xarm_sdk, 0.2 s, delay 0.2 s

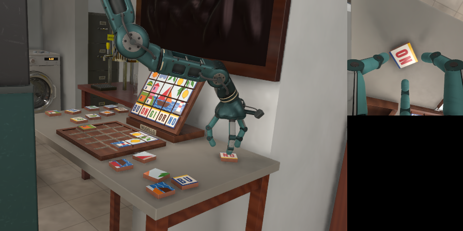R 507 -127 846, 0 0 -100, -100 -1 0, 73, tips 0 -45 152, 39 22 152, -39 22 152. Base. Camera -206 -912 1195, 52 82 -24, 85 -52 6
arm.set_servo_cartesian([506.5, -126.6, 845.7, -180.0, 0.1, -89.7])
arm.set_gripper_position(420)
arm.move_thumb(0.0, -44.8, 152.0)
arm.move_index(38.9, 22.4, 151.7)
arm.move_middle(-38.8, 22.4, 152.2)
base.move(0.0, 0.0, 0.0)

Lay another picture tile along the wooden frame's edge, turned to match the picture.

arm.set_servo_cartesian([513.2, -131.8, 840.2, -180.0, 0.1, -93.5])
arm.set_gripper_position(421)
arm.move_thumb(0.0, -45.0, 152.1)
arm.move_index(39.4, 22.3, 151.8)
arm.move_middle(-38.8, 23.0, 152.3)
base.move(-0.2, 0.0, 0.0)
